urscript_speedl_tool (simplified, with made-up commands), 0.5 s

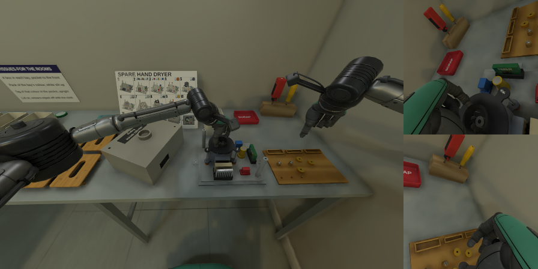R 346 286 345, -1 100 0, 68 1 73, 15, tips 15 26 124, 15 67 126, 6 44 74, -10 40 66, -21 39 60. L 78 366 382, 0 100 0, -70 0 -72, 28, tips 17 -16 124, 16 -74 125, 7 -45 63, -10 -43 56, -22 -42 51. Base. Camera 480, 0 66 75, 100 0 0

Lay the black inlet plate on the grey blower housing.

right: speedl(in_tool([0.000, 0.000, 0.000, 0.00, 0.00, 0.00]), a=5)
right: rq_move(216)
right: set_thumb([0.000, 0.000, 0.000])
right: set_index([0.000, 0.000, 0.000])
right: set_middle([0.000, 0.000, 0.000])
right: set_ring([0.000, 0.000, 0.000])
right: set_little([0.000, 0.000, 0.000])
left: speedl(in_tool([0.000, -0.001, 0.011, 0.00, 0.00, 0.00]), a=5)
left: rq_move(220)
left: set_thumb([-0.003, 0.000, 0.000])
left: set_index([0.000, 0.000, 0.000])
left: set_middle([0.000, 0.000, 0.000])
left: set_ring([0.000, 0.000, 0.000])
left: set_little([0.000, 0.000, 0.000])
set_base([0.000, 0.000, 0.000])
